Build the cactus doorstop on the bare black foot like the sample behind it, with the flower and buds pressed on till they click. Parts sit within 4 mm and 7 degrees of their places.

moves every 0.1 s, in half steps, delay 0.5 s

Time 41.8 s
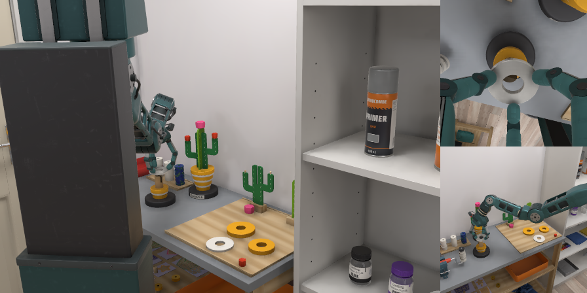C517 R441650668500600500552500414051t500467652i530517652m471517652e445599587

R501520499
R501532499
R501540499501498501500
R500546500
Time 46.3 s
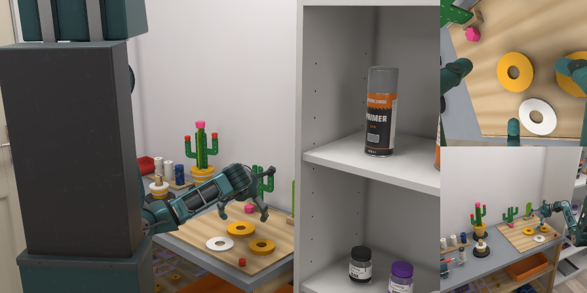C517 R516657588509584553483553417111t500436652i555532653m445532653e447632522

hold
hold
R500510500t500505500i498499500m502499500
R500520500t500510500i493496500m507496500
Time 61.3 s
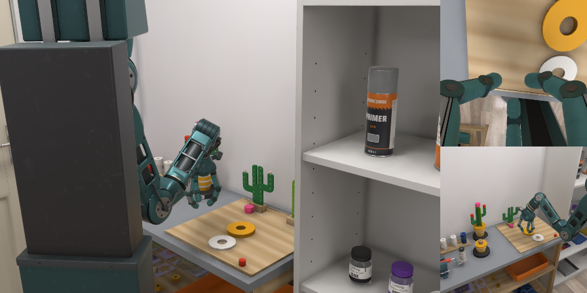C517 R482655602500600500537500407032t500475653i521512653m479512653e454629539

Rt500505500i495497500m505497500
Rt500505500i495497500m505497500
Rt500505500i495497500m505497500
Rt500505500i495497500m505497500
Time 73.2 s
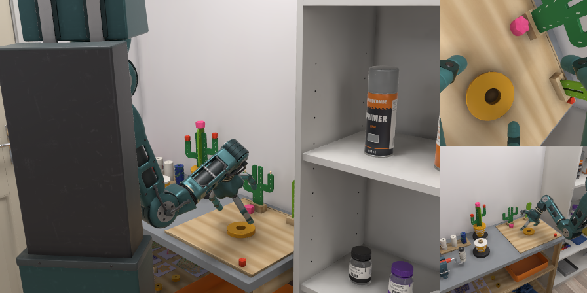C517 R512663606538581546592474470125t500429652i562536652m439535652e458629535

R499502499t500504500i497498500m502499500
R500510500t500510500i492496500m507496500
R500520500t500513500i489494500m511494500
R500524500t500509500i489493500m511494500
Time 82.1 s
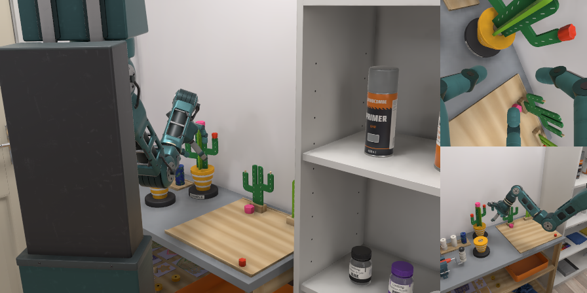C517 R481631653539576552592468477064t500455652i533519652m466519652e454617566

R594512467503510497500
R590518474501510499500
R569522490
R544524505500504497500
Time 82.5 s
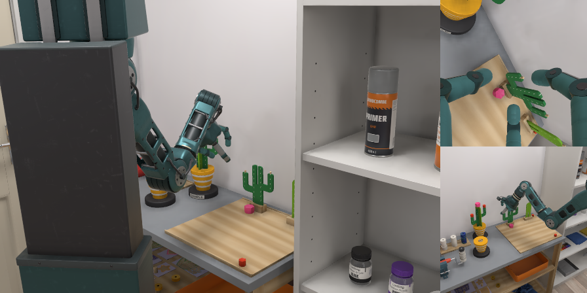C517 R501630643544575550590467470057t500461652i531518652m469518652e462617562

R520518508
R504508504
hold
hold
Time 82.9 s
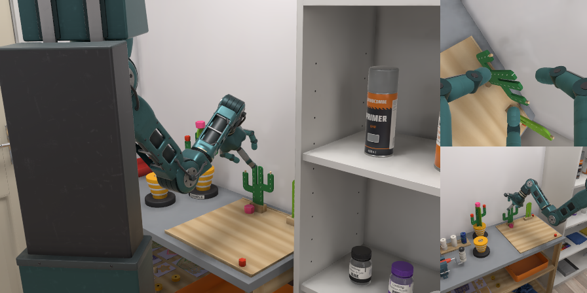C517 R520633636548574548587467464063t500459652i534520652m465520652e470617558

R506510505
R512522514
R516526518
R515524516
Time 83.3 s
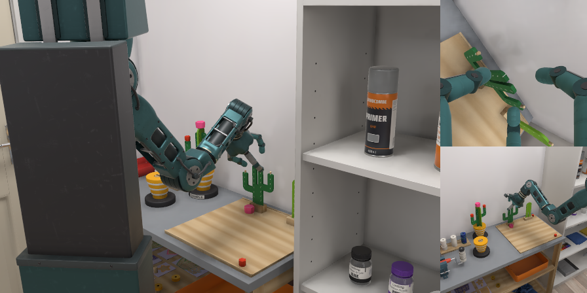C517 R524636638549573547586466463063t500459652i534520652m465520652e472615558

R510514510501502501500
hold
R499498499500500500500
R499500499
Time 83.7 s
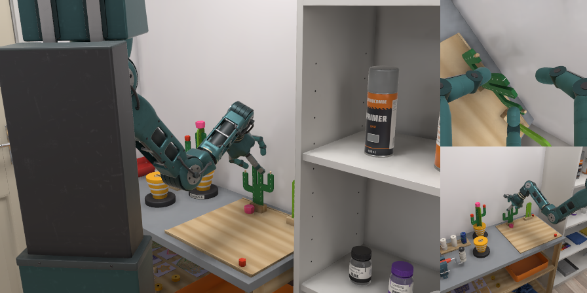C517 R526639639549573547586466463063t500459652i534520652m465520652e473615559

Rt500503500i498499500m502499500
Rt500508500i493496500m507496500
Rt500512500i490494500m510494500
Rt500502500i497499500m503498500
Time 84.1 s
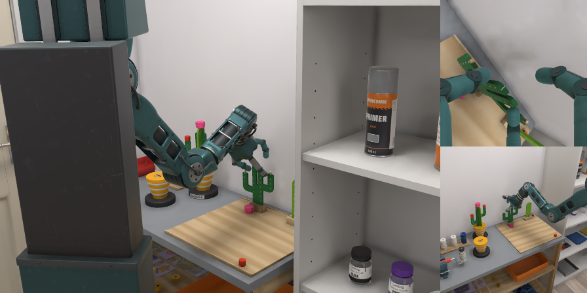C517 R528642641549573547586466462063t500459652i534520652m465520652e474614560

Rt500506498i493496498m508495497
Rt500510496i489493495m514492494
Rt500514495i485492494m516491493
hold
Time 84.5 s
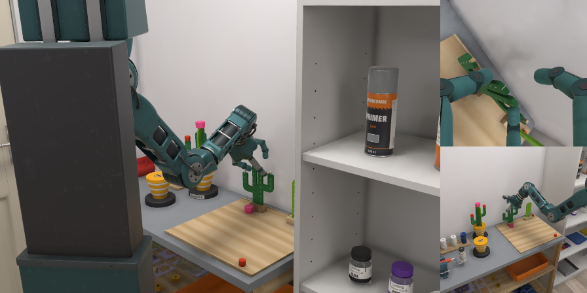C517 R528642641549573547586466462055t500464652i531518652m469518652e474614560

R500498500t500514496m516491494
Ri498499500
hold
R500496500
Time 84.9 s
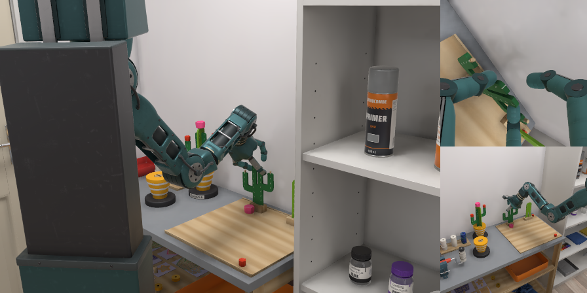C517 R528642641549573547586466462042t500468652i521512649m472516652e474614560

R500480500
R499460501
R492438503
R480426506
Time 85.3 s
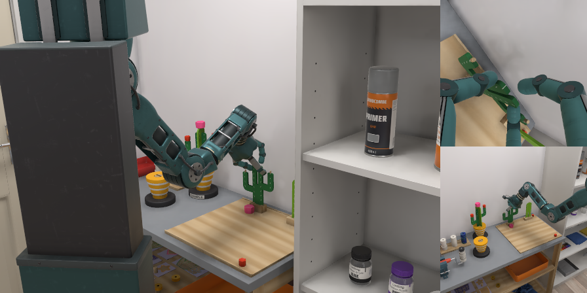C517 R528642641549573547586466462036t500468652i513507646m472516651e474614560

R454426515
R429436524
R412450530
R405462532
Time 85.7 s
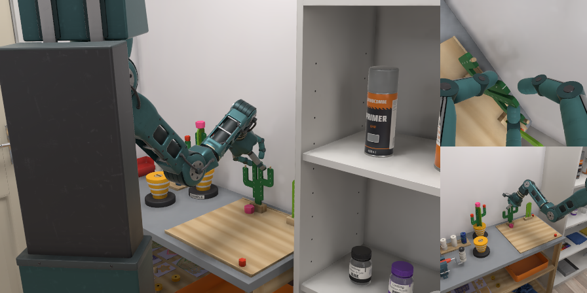C517 R527636641549573547586466462035t500469652i513507647m472516652e474613561

R404472533
R401478534501500501500
R399480535
R401482534
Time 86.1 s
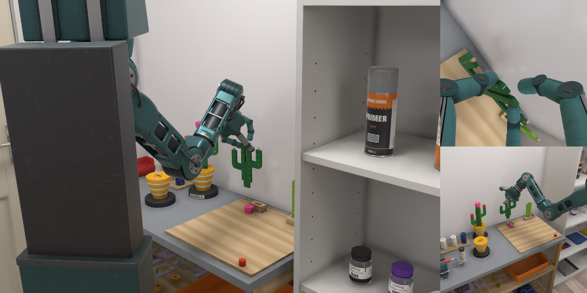C517 R516622645549573547586466462035t500469652i513507647m472516652e473611565

R401484534
R401488534
R399490535
R399492535501498501500
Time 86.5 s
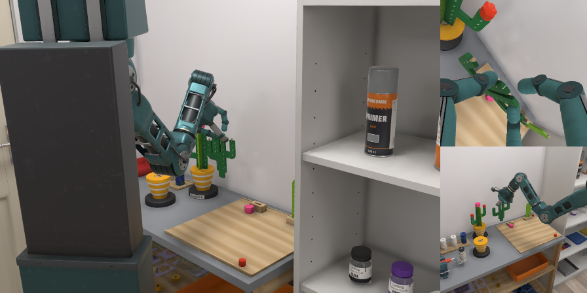C517 R495616652549573547586467462035t500469652i513507647m472516652e463610571

R401496534
R401500534
R405510532
R415520527
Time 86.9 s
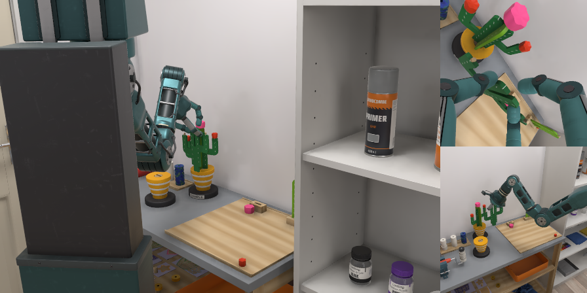C517 R474613659549573547586466462035t500469652i513507647m472516652e452609577

R441528519
R472532510
R492524503
hold
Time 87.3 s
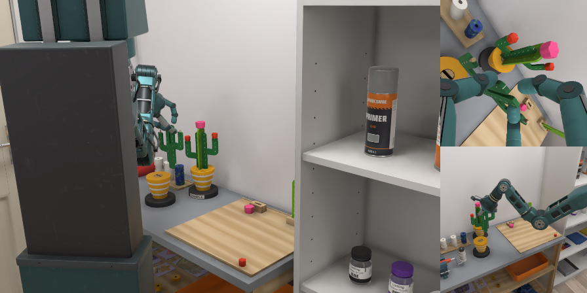C517 R453612666549573548587467462035t500469652i513507647m472516652e441606581

hold
hold
R500506497
R500512497
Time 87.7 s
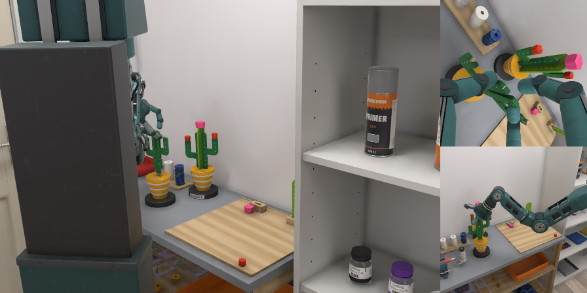C517 R442618670549573548586467462035t500469652i513507647m472516652e434606581

R500516500
R500518500
R500522500
R500524500
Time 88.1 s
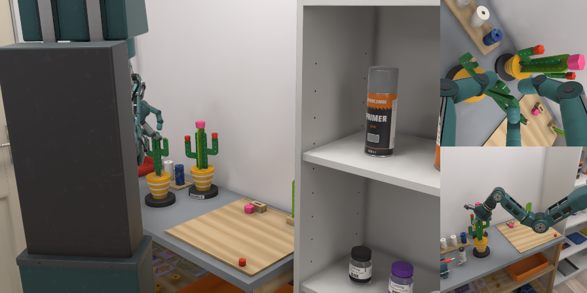C517 R442619670548573548587467462035t500469652i513507647m472516652e434607580

R500518500
hold
hold
hold
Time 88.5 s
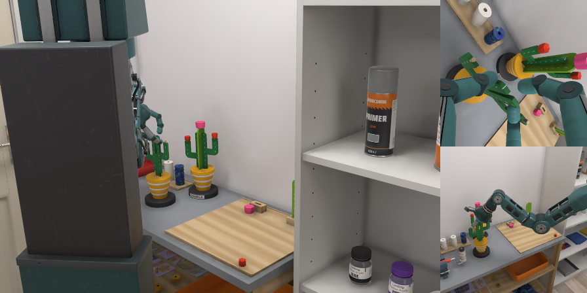C517 R442622670548573548587467462035t500469652i513507647m472516652e434608579

Rt500507498m508495498
Rt500501500m501500500
Rt500499500i501501500m499500500
Rt500498500i502501500m499501500
Rt500498499i503502500m499501499
Rt500498500m498501500
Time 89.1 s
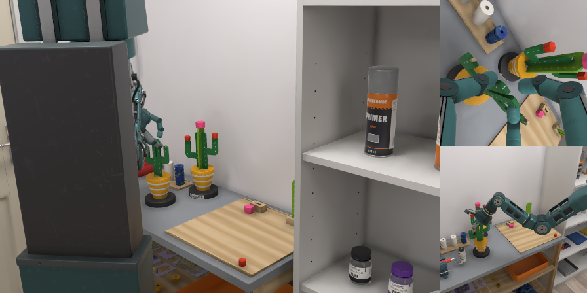C517 R442625670548573548587467462036t500468652i513507647m472516652e434609578

Rt500494500i512507503m494503500
Rt500495500i514508504
Rt500498500i514508504m497502500
Ri510505503m500500501
R497494497
R493482493i503502501
R488472489
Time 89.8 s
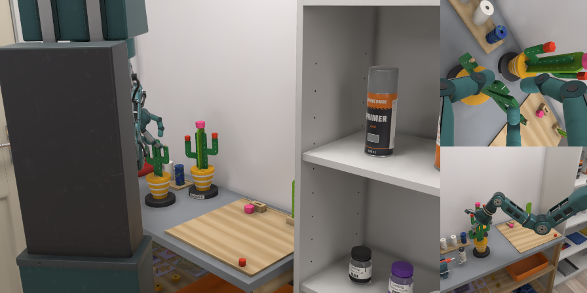C517 R442625670548573548587467462045t500464652i517510647m469518652e434609578

R485466486
R488472486
hold
hold
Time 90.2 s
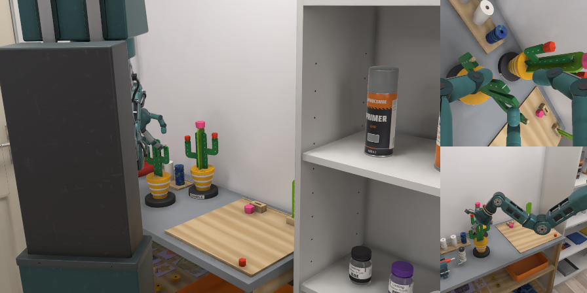C517 R442625670548573548587467462059t500462652i531518652m466520653e434609578

hold
hold
R506484497503504503500t500497500i503502500m498501499
R515470490507510507500t500491500i508505500m493504499
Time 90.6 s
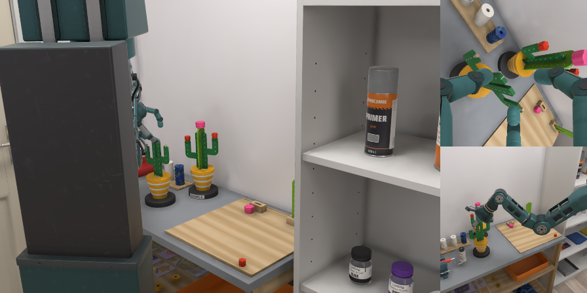C517 R439619667548573548587467463059t500462652i532519652m466519653e433608578

R537470475512518511500t500488501i511506501m490506500
R562480459516524515500t500490500
R575488452516528518500
R577496449518528519500i502501500
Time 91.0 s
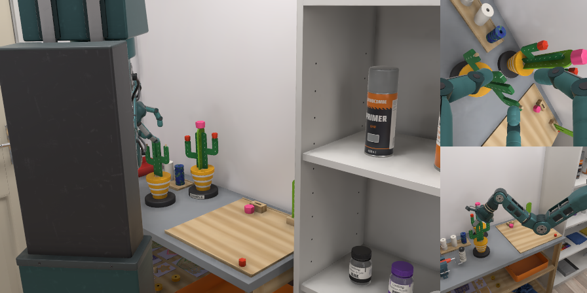C517 R439619667548573548587467462060t500462652i532519652m466519653e432608579

R577502449519528518500
R576506450519528518500
R575506452518530516500
R572508452518530516500
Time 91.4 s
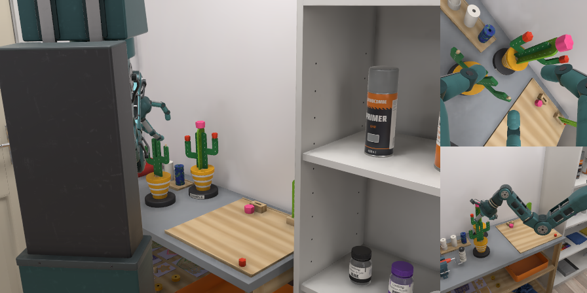C517 R446613662549573548584477450080t500451653i542524653m458524653e436611576

R570510453519528518500
R570510453519528518500
R572510455518528516500
R570510456518528516500
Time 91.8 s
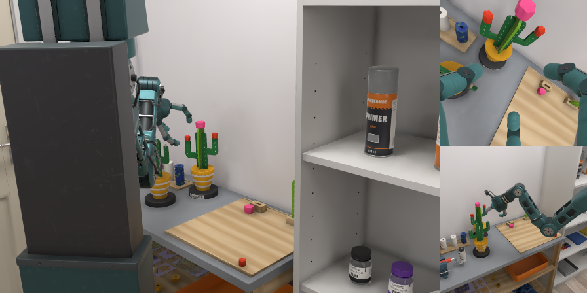C517 R463613651548573549573497432084t500449652i544525653m456525653e444618566

R569512458519528518500
R568512456519528518500
R569512455518530516500
R568512456518530516500
